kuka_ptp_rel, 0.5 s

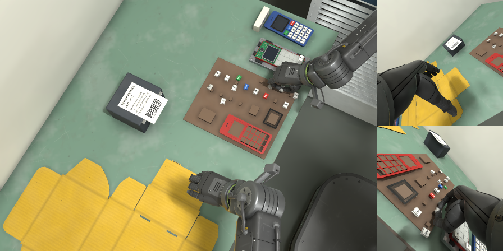R joints 69 58 -94 124 29 -63 75, 475 -174 826, 4 1 -100, 99 13 4, 0, tips 14 29 91, 15 48 92, 6 36 58, -9 34 52, -18 34 47. L joints 120 54 -115 127 68 -69 78, 484 176 1011, 0 0 -100, -100 0 0, 81, tips 13 10 103, 18 -89 104, 3 -90 105, -11 -90 102, -24 -88 86. Torso joints 681. Camera 378 309 2010, 22 -22 -95, -88 -47 -9

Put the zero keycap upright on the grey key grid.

R: PTP_REL {A1 1.27, A2 1.24, A3 1.01, A4 0.69, A5 3.29, A6 -1.48, A7 -0.29}
R: SET_middle({middle_x 0.1, middle_y 1.1, middle_z -1.4})
R: SET_ring({ring_x 0.2, ring_y 0.9, ring_z -0.9})
